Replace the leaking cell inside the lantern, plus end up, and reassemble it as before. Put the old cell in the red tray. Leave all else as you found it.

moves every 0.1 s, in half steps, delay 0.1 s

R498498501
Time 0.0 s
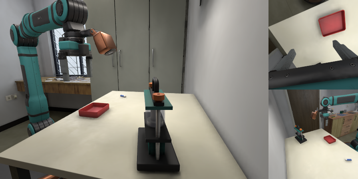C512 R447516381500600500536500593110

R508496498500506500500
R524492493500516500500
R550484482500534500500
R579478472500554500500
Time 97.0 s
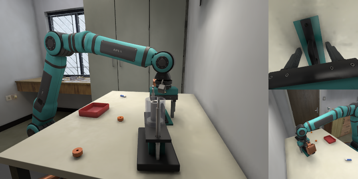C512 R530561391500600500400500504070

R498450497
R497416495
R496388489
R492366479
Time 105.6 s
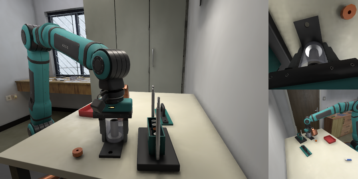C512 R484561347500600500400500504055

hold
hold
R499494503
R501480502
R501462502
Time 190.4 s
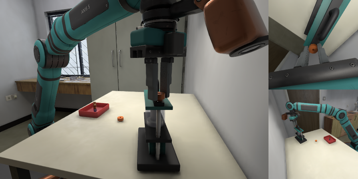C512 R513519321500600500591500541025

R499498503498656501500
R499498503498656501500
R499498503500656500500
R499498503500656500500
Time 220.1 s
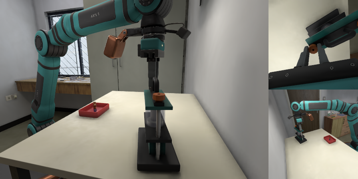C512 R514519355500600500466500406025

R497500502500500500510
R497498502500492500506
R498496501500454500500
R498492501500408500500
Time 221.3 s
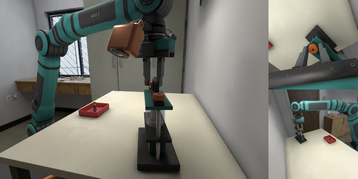C512 R514519355500600500591500459031

R498496501500344500500
R498498501499344498500
R498498504499344498500
R498496504499344498500
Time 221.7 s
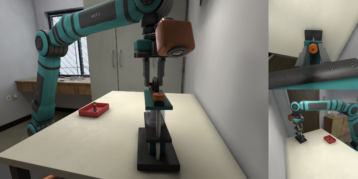C512 R514519355499600500591501540031

R498496504500344500500
R498498501500344500500
R498498501500344500500
R498498501500344500500
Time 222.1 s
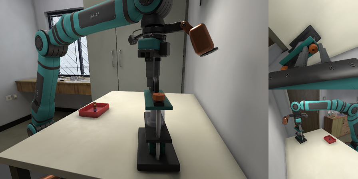C512 R514519355500600499531501595031

R498496501500344500500
R499496503501344502500
R499496503501344502500
R499498503501344502500
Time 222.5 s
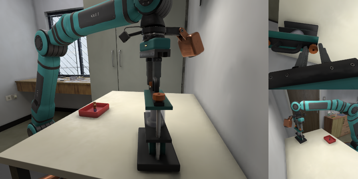C512 R514519355500600499450501587031

R498498501501344502500
R498498501501344502500
R498496501501344502500
R499498503501344502500
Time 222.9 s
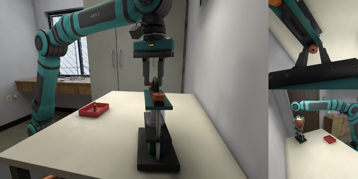C512 R514519355500600499402500521031

R499498503500344500500
R499498503500352500500
R498496501500390500500
hold
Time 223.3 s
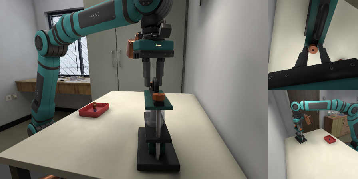C512 R514519355500600500413500451031

hold
hold
hold
hold
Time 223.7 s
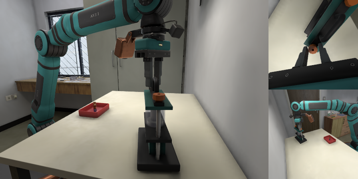C512 R514519355500600500430500429031

R498498504500500500500
R499498505500500500486
hold
hold
hold
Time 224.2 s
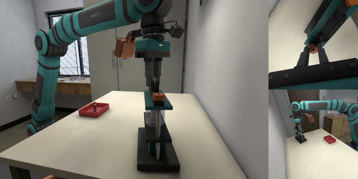C512 R514519355500600500430500429024

R499498503500508500500
R499498503500546500490
R499498503500590500500
R499498503500628500500
R499498503500646500500
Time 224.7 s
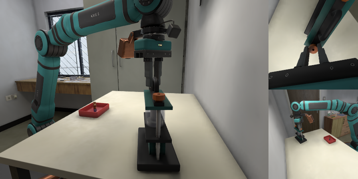C512 R514519355500600500413500450024

R499498503500652500500
R499498503500654500500
R499498503500656500500
R499498503500656500500
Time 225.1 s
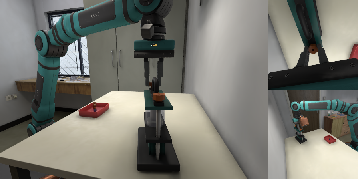C512 R514519355500600500402500518024

R499498503500656500500
R499498503500656500500
R499498503500656500500
R499498503500656500500
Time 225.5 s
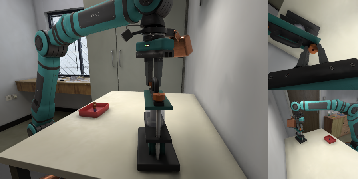C512 R514519355500600500457500590024

R499498503500656500500
R499498503500656500500
R499498503500656500500
R499498503500656500500
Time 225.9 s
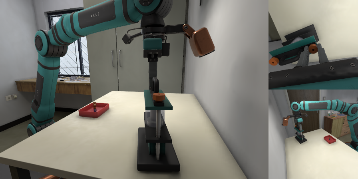C512 R514519355500600500538500593024

R499498503500656500500
R499498503500656500500
R499498503500656500500
R499498503500656500500
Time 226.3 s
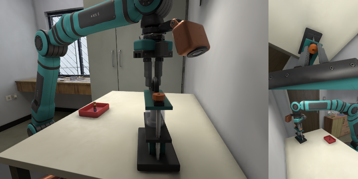C512 R514519355500600500594500534024

R499498503500656500500
R499498503500656500500
R499498503500656500500
R499498503500656500500
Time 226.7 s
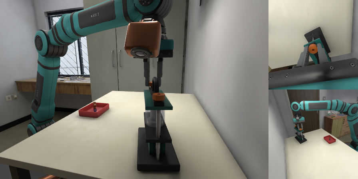C512 R514519355500600500588500453024

R499498503500656500500
R499498503500656500500
R499498503500656500500
R499498503500648500500
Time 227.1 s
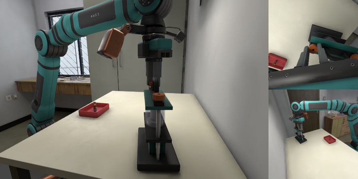C512 R514519355500600500534500406024

R499498503500608500500
R499498503500564500500
hold
hold
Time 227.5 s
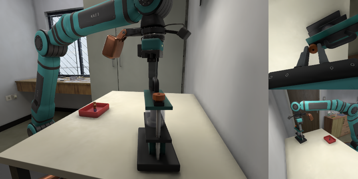C512 R514519355500600500468500405024

hold
hold
R499498503498500501510
R499498503498500501506
